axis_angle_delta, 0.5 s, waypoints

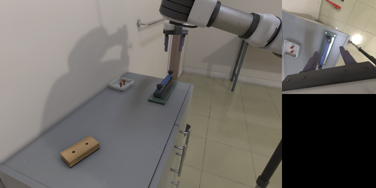R 692 -160 196, 0 0 -100, -73 -68 0, 66. Base. Camera 322 676 419, 49 -73 -48, -82 -57 3

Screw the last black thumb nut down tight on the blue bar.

done
